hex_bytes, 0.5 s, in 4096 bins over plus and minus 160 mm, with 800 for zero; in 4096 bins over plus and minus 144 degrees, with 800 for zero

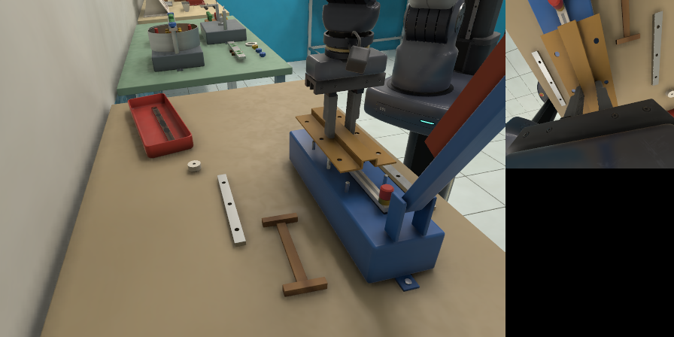R 131 264 526, 0 100 0, -98 0 -22, 25. Base. Camera 399, -3 54 84, 100 5 0

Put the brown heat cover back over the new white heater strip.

8B97AA89D800800800D20800800800
